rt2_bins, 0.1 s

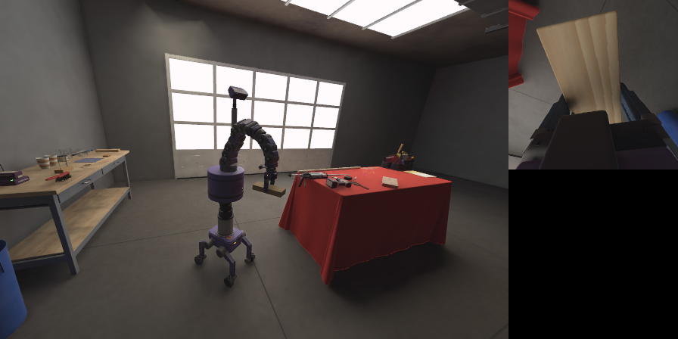R 538 -146 171, -1 -1 -100, 5 -100 1, 89. Base. Camera 1035 -1140 624, -51 81 -28, 84 55 5

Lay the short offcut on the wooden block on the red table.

0 128 128 128 128 128 128 41 129 128 128
